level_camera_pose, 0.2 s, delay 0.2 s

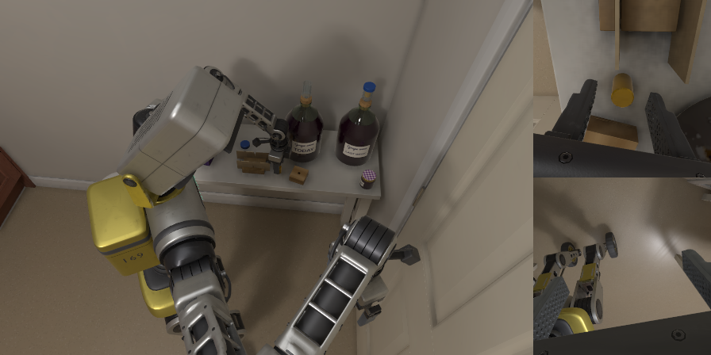R 140 709 241, 0 100 0, 37 0 -93, 110. L 23 1179 901, 0 100 0, 33 0 94, 48. Camera 1221, -2 81 58, 100 2 0
R535677310500600500537500407110 L506795475500600500533500594048

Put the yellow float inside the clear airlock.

L506794475500600500533500594018
